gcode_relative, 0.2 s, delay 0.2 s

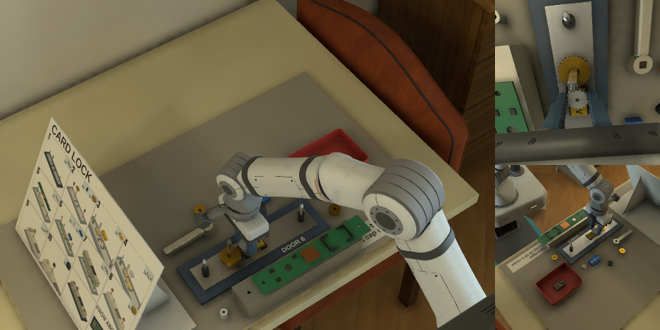R 544 229 842, -1 -1 -100, 99 11 -1, 30. Camera -289 591 2261, 56 -25 -79, -45 -89 -3

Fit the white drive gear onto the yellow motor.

G91 G1 X-0.1 Y0.0 Z-0.8 A0.0 B0.0 C0.0 S23.9
